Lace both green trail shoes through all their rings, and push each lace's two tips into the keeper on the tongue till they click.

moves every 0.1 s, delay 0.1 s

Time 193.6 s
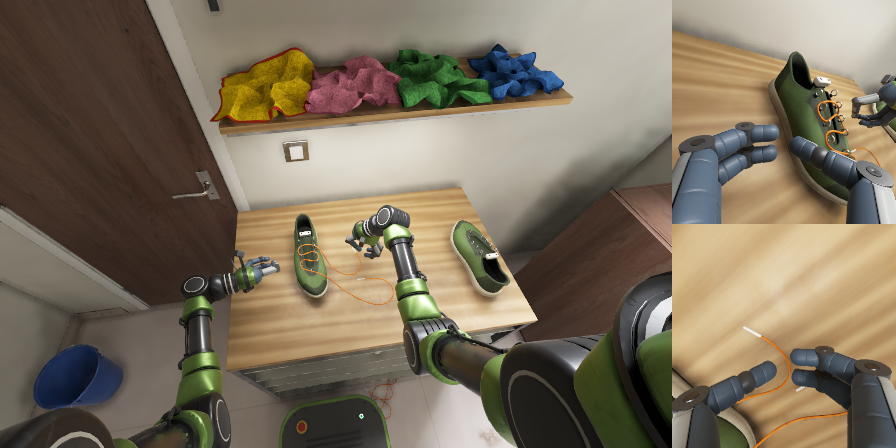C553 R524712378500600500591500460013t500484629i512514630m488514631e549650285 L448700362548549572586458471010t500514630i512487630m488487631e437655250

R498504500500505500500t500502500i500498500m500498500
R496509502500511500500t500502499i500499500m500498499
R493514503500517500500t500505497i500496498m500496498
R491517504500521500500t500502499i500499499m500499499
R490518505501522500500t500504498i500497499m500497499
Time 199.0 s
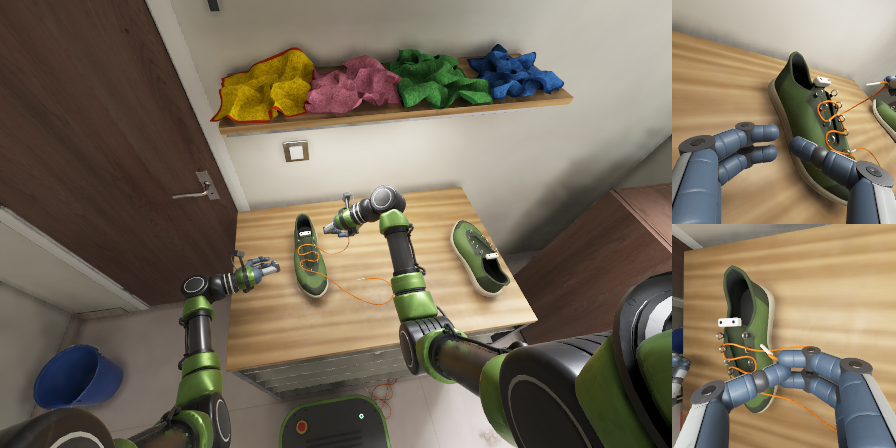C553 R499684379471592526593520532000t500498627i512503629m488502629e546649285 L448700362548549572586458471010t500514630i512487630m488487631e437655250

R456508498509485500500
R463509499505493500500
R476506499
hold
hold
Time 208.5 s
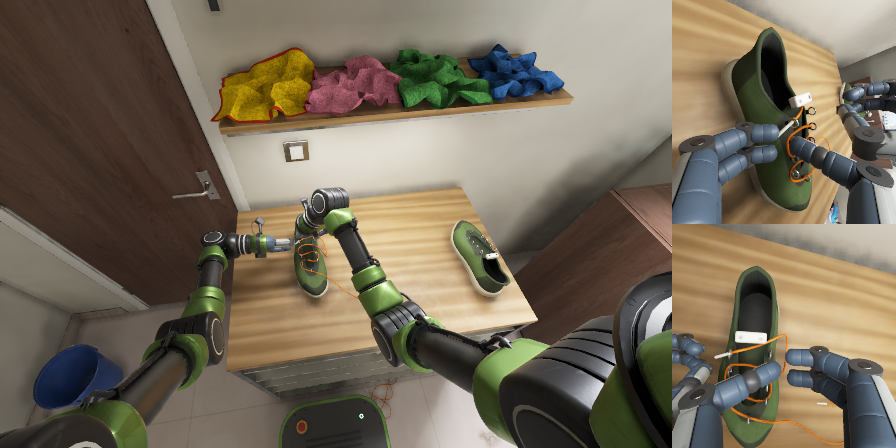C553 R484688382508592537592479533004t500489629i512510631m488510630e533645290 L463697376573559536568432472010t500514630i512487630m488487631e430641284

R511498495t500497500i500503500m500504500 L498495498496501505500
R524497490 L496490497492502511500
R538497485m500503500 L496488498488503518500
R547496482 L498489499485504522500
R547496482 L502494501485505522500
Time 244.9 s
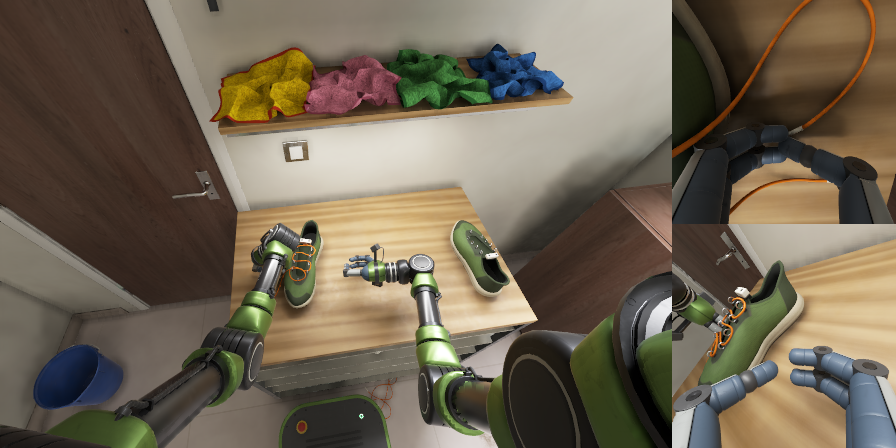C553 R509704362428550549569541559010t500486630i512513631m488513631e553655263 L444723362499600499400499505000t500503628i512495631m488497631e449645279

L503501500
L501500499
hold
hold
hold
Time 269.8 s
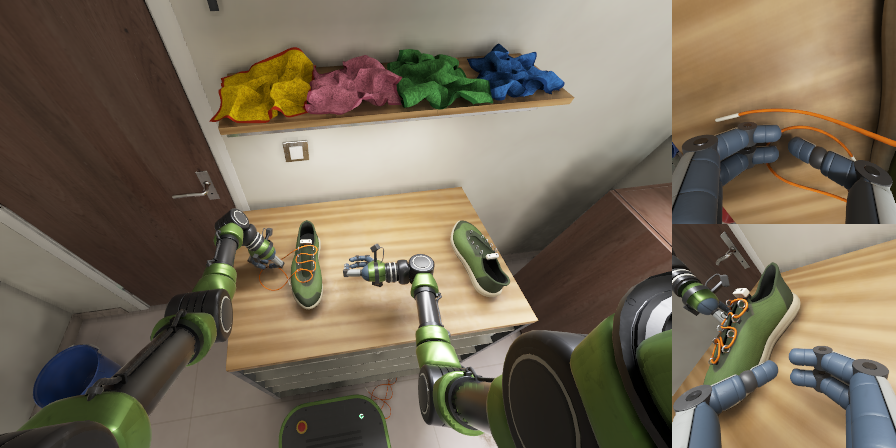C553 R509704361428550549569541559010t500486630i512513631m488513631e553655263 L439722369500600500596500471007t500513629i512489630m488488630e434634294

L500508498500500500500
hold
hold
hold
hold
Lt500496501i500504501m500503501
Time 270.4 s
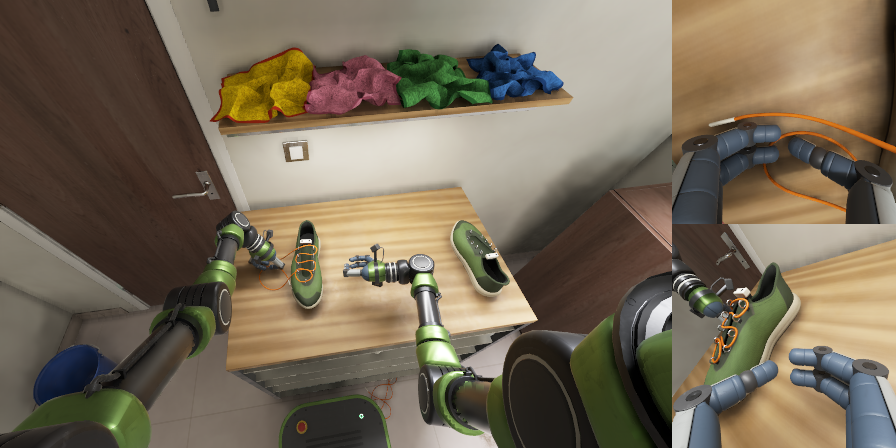C553 R509704362428550549569541559010t500486630i512513631m488513631e553655264 L439725370500600500596500471007t500513629i512489630m488488630e434632297

Li500505500m500504500
Lt500495501i500505500m500504501
Lt500495500i500506499m500504500
Lt500495500i500505500m500504501
Lt500495500i500505500m500504500
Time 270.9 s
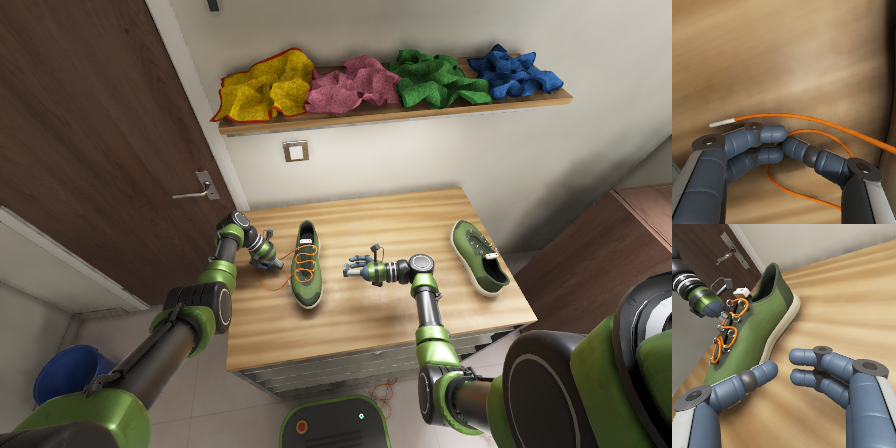C553 R509704362428550549569541559010t500486630i512513631m488513631e553655264 L439725370500600500596501471000t500506629i512495631m488493630e434632297

Lt500496500i500505500m500504501
Lm500505500
Lm500505500
Lt500495497i500505497m500503498
Lt500490493i500508494m500506496
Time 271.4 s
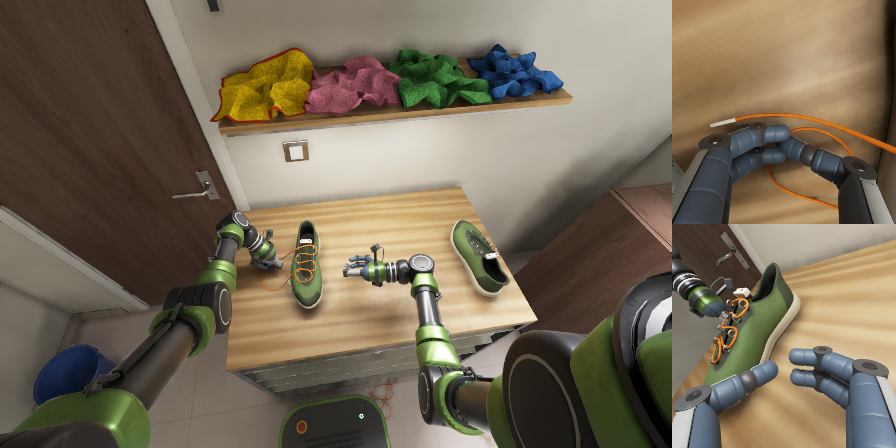C553 R509704362428550549569541559010t500486630i512513631m488513631e553655264 L439725370499600500596501471000t500504630i512497632m488496631e434632297

Lt500487490i500511492m500509494
hold
hold
L500500497m500507496
L499496496
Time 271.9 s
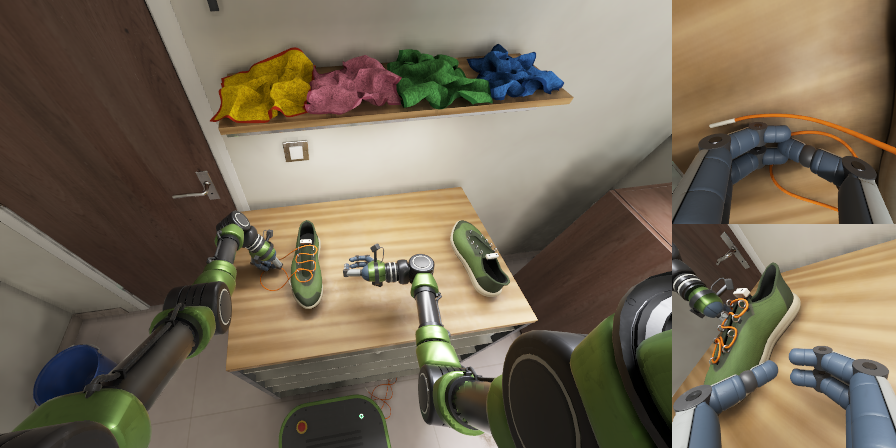C553 R509704362428550549569541559010t500486630i512513631m488513631e553655263 L439725370500600500596501471000t500503629i512498631m488498629e434632297

L496493494
L487492487
L477494480
L467497475
L460499475
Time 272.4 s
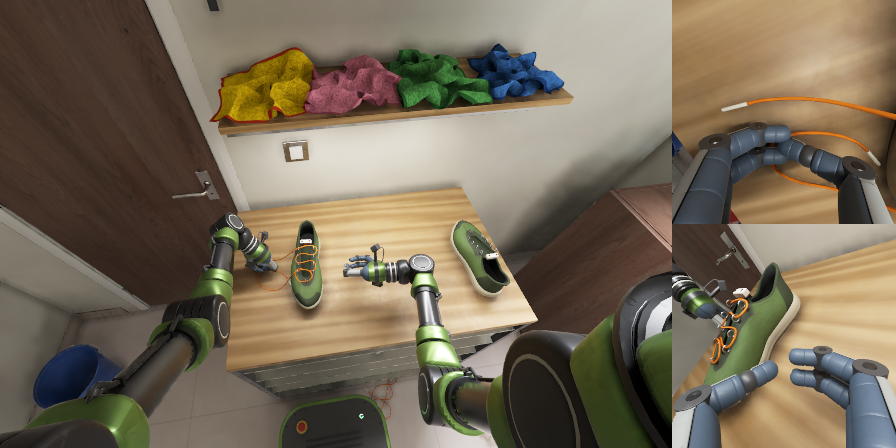C553 R509704362428550549569541559010t500486630i512513631m488513631e553655263 L434723365500600500596500471000t500503629i512498631m488498629e433636291

L463500480
L471502486
L483502491
hold
hold
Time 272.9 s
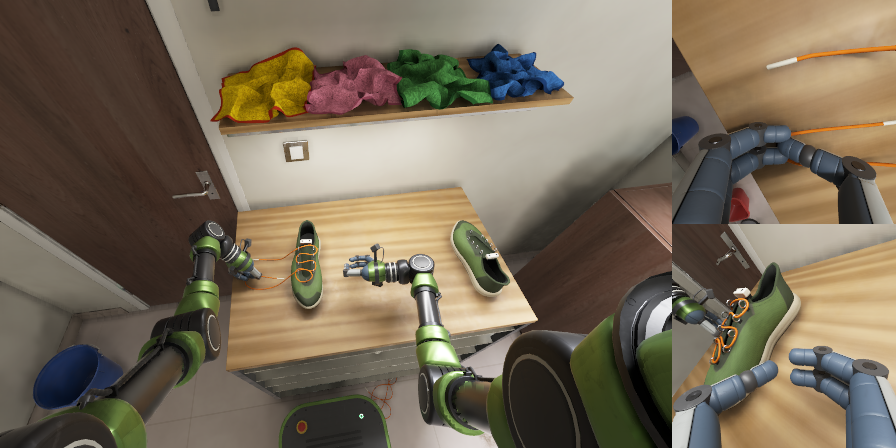C553 R509704362428550549569541559010t500486630i512513631m488513631e554655263 L423724359500600500596500471000t500503629i512498631m488498629e429640285

hold
L500499499
hold
Lt500491493i500509494m500505496
Lt500499497i500500497m500498499
Lt500509500i500491499m500490501
Lt500513501i500488500m500488501
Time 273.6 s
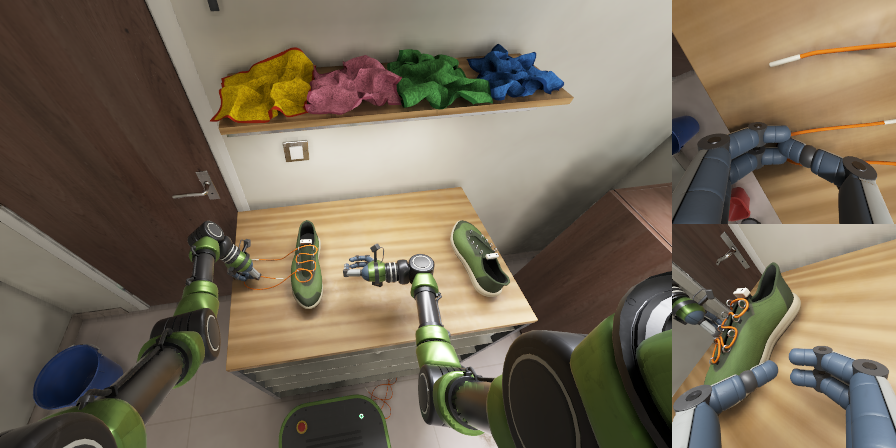C553 R509704362428550549569541559010t500486630i512513631m488513631e553655263 L422724359500600500596500471000t500504628i512497630m488496629e428640285

hold
Lt500506501m500495501
hold
hold
hold
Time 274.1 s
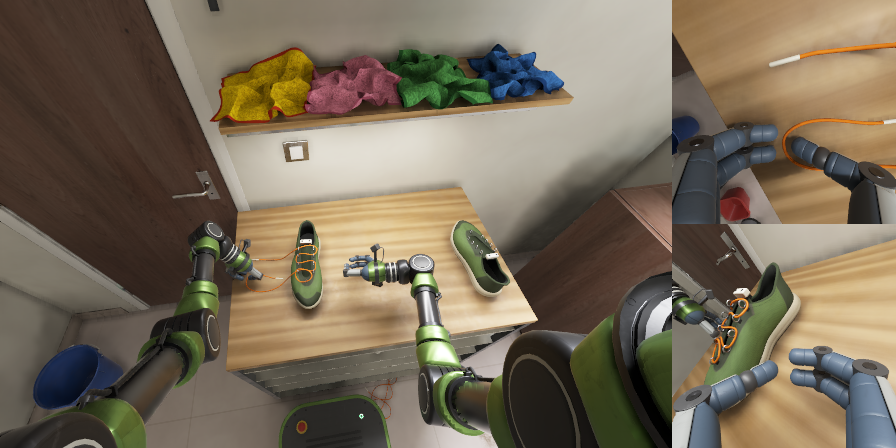C553 R509704362428550549569541559010t500486630i512513631m488513631e553655263 L422724359500600500596500471013t500516629i512486631m488486630e428640285

hold
L500495499
L500488499
L505480499500504500500
L513474499500510500500
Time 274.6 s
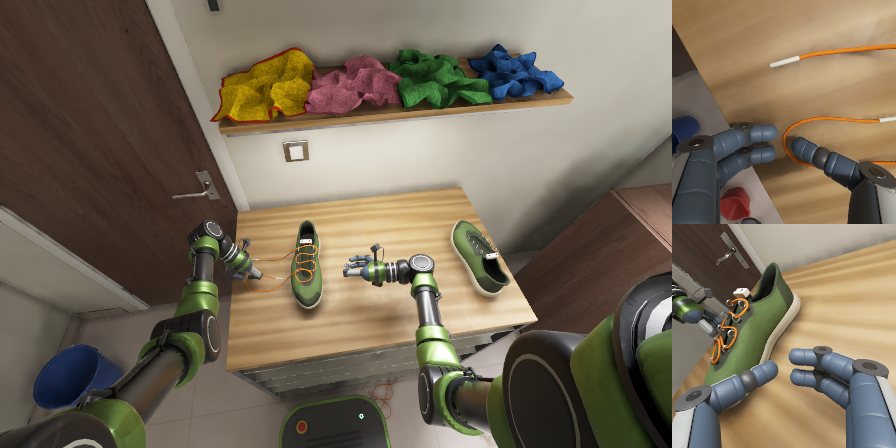C553 R509704362428550549569541559010t500486630i512513631m488513631e553655263 L422722359500600500596500471013t500516629i512485631m488486631e428640285

L521472499500516500500
L526476499500520500500
L523483499500519500500
L515490499
hold
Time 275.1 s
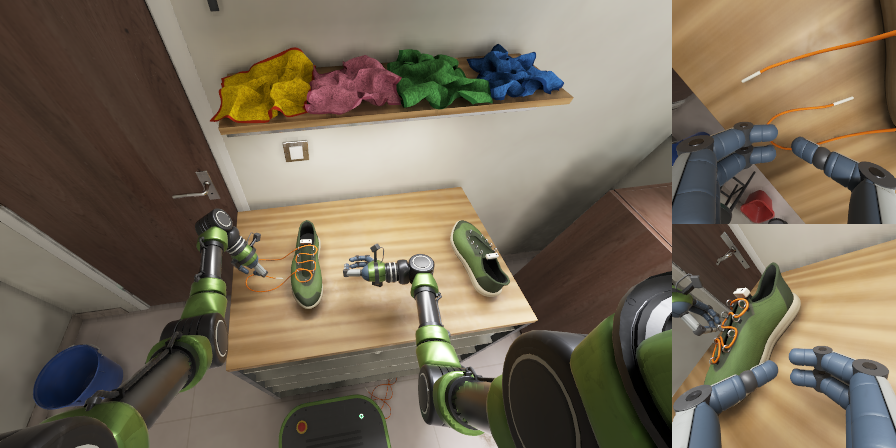C553 R509704362428550549569541559010t500486630i512513631m488513631e553655263 L430713359500600501587501451013t500516629i512485631m488486631e432641284

hold
hold
L500499499
hold
hold
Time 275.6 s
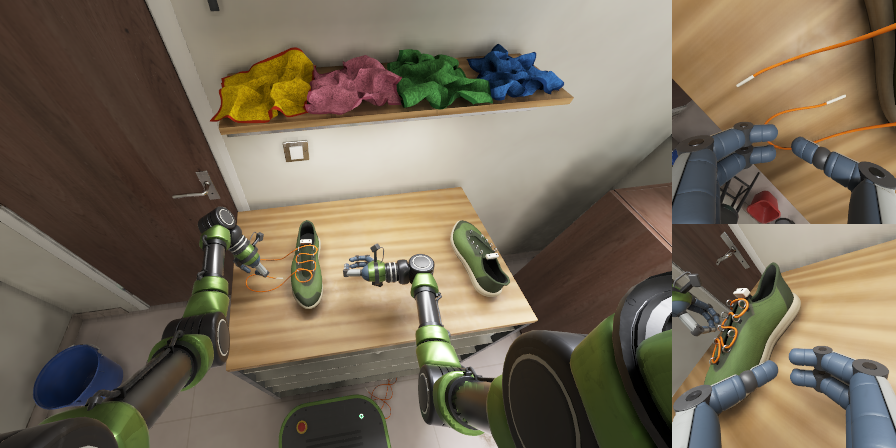C553 R509704362428550549569541559010t500486630i512513631m488513631e553655263 L431712359500600500585500448013t500516629i512485631m488486631e433641285

hold
hold
hold
hold
L509506498500504500500t500497500i500503500m500502500
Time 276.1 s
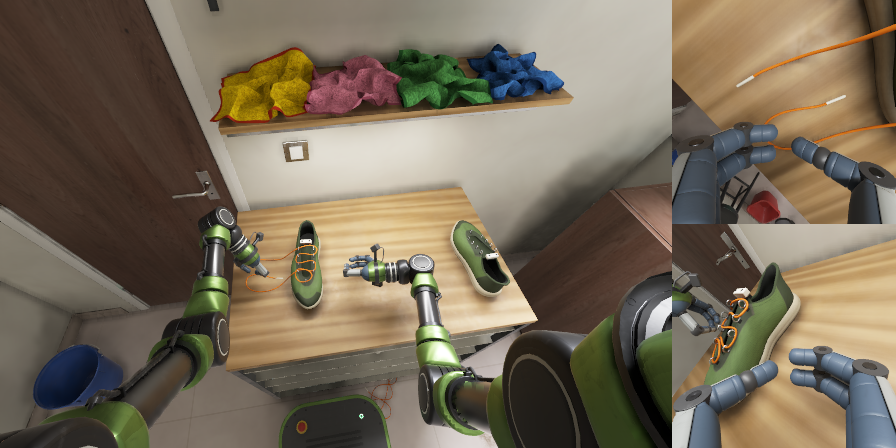C553 R509704362428550549569541559010t500486630i512513631m488513631e553655263 L431712359500600500585500448013t500516629i512485631m488486631e433641285

L517513498500508500500t500497499i500502499m500502499
L526521497500511500500t500498500i500502500m500502500
L529523497500512500500t500497498i500503499m500503499
L525523497500510500500t500500501i500500501m500500501
L517519498500507500500t500500501m500500501
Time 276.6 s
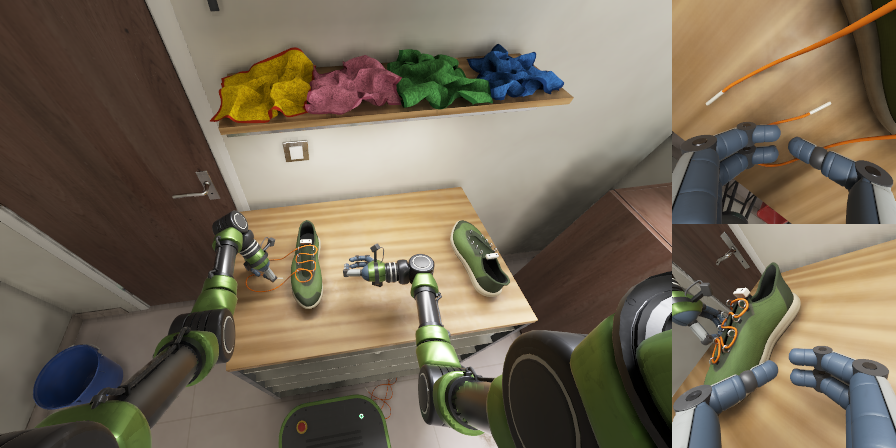C553 R509704362428550549569541559010t500486630i512513631m488513631e553655263 L439719359500600500579500438007t500512628i512489630m488488630e435640286

L508516498t500501501i500499500
L503514498
hold
L500504499
hold
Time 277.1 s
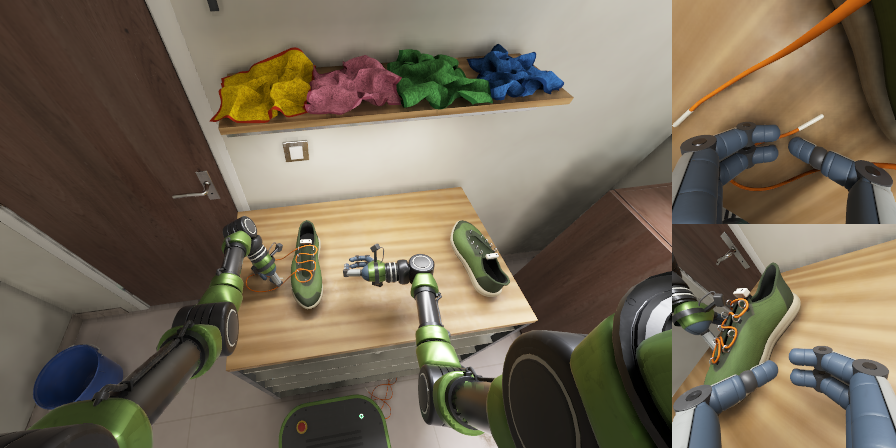C553 R509704362428550549569541559010t500486630i512513631m488513631e553655263 L442725358500600500576500435008t500513629i512488630m488488631e437638289

hold
hold
Lt500496501i500505500m500506499
hold
Lt500496501
Lt500496501i500505500m500504500
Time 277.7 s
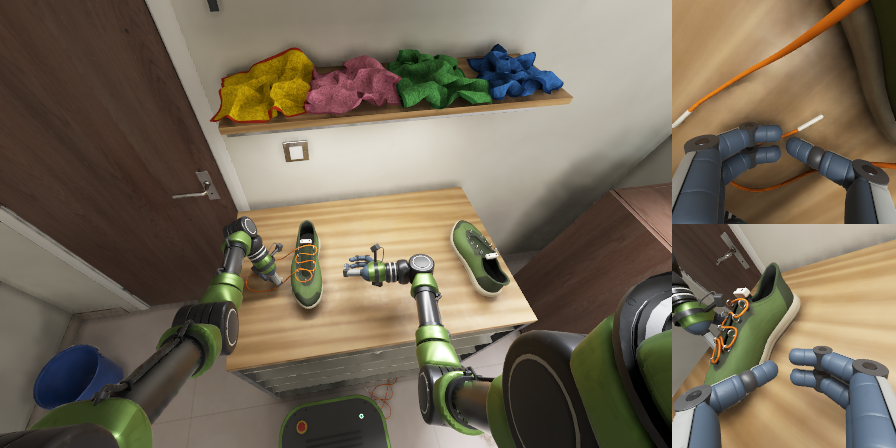C553 R509704362428550549569541559010t500486630i512513631m488513631e553655264 L442725359500600500576500435001t500510629i512491630m488492630e437638290

Lt500499499i500501499m500501499
Lt500495497i500505498m500505498
Lt500491494i500508496m500508496
Lt500490494i500508496m500508496
Lm500507496
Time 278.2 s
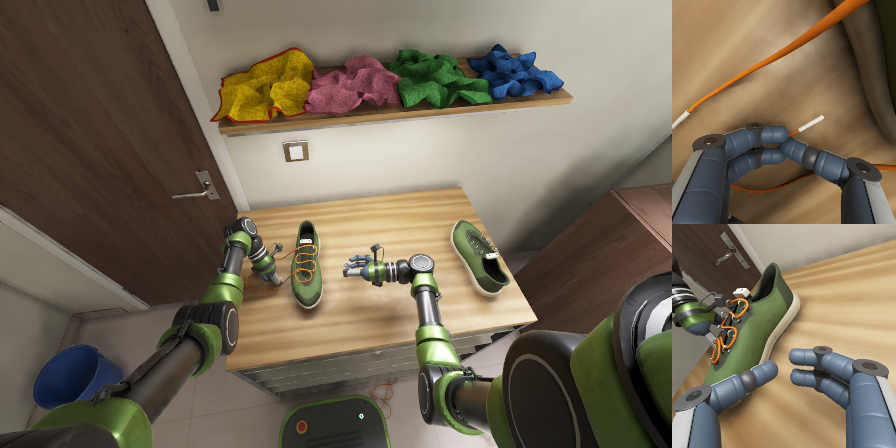C553 R509704362428550549569541559010t500486630i512513631m488513631e553655263 L442725358500600500576500435000t500504627i512496629m488497629e437638290

Li500507496
hold
L500499499
hold
hold
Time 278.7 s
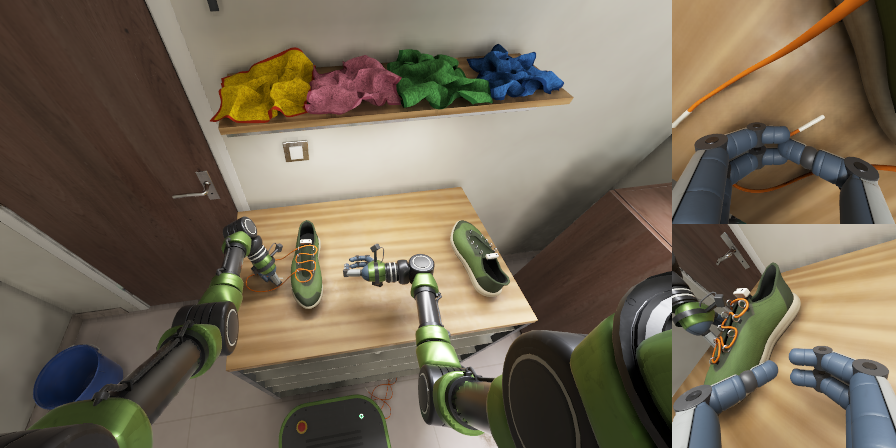C553 R509704362428550549569541559010t500486630i512513631m488513631e553655263 L442725358500600500576500435000t500503626i512497629m488498629e437638290

hold
hold
hold
hold
R499499492500502500500 L500495499501500500500
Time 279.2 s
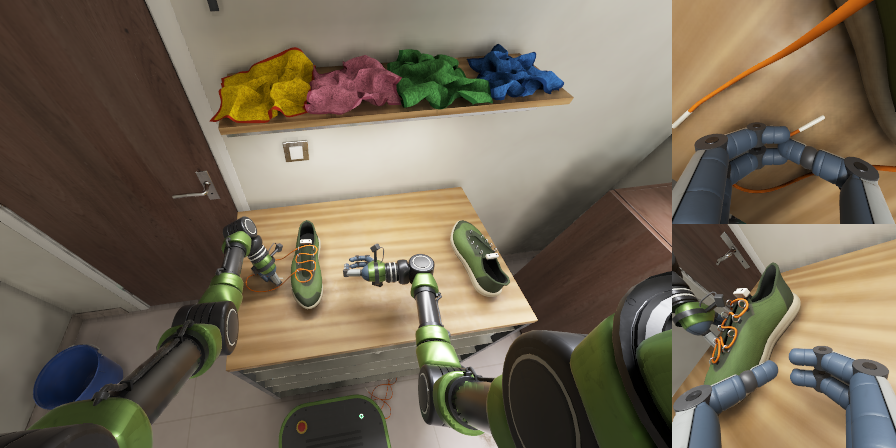C553 R509704362428550549569541559010t500486630i512513631m488513631e553655263 L442725359500600500576500435000t500503626i512497629m488498629e437638290

R497499484500505500500 L500489499503500500500
R495499473500508500500 L500478497506499500500
R493499467500510500500 L501467494510497499500
R494499467500510500500 L501454492515495498500
R495499472501509500500 L502443490520493496500
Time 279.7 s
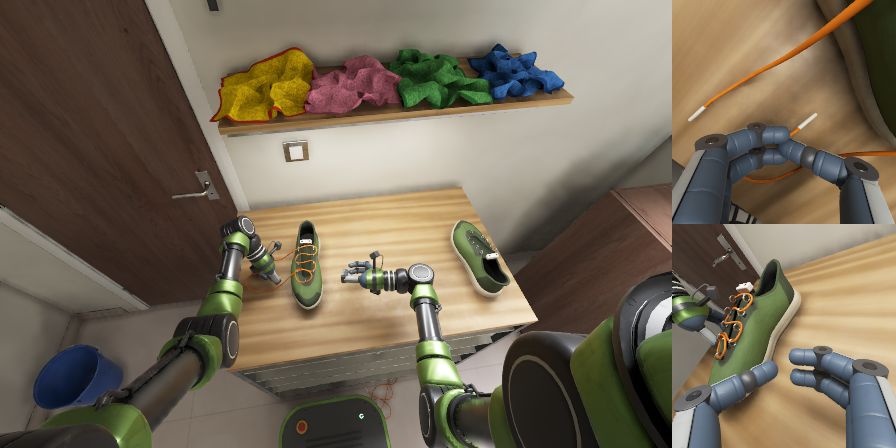C553 R508704355432550554573541554010t500486630i512513631m488513631e552656252 L442720358500600505577504436000t500503626i512497629m488498629e437642282

R497499481501506501500 L505434489521491493500
L511428488520489489500
R499500496 L526437492513486482500
L544453496503483473500
L555474502495485471500
